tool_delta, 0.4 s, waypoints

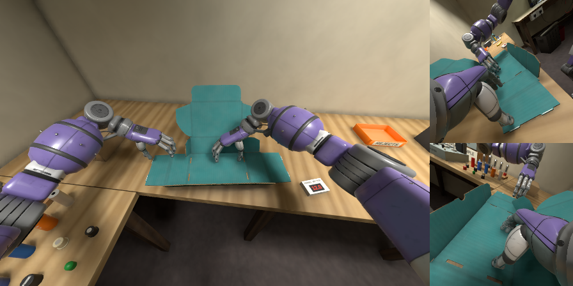R 54 455 350, -3 97 -24, -100 -3 1, 72, tips 10 5 124, 21 92 126, 3 93 126, -12 93 121. L -206 423 345, 19 98 0, -98 19 -3, 75, tips 15 -2 124, 21 -92 126, 4 -92 125, -13 -92 122. Base. Head 0 46. Camera 475, 0 72 69, 100 0 0

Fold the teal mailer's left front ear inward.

R525500478499480500502t504497500i500500500m500499499r500500500 L521490451497495500499t500499500m500501500r501500500 B500500500 E500500
